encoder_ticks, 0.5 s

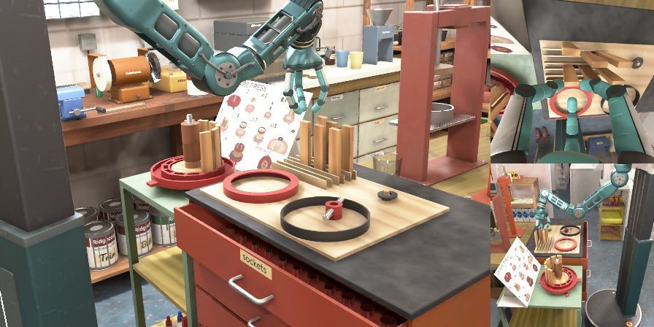R joints 19 41 83 31 -105 125, 578 -132 178, -3 -12 -99, -66 -74 11, 29, tips 0 -24 152, 20 11 152, -20 11 152. Torso joints 834. Base. Camera -541 -871 481, 73 61 -32, 63 -77 -4
2262,2510,2997,2399,856,3469,29,0,-24,152,20,11,152,-20,11,152,834,0,0,2048

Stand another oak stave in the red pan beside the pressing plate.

2260,2496,2993,2376,887,3476,30,0,-23,152,20,11,152,-20,11,152,834,0,0,2048
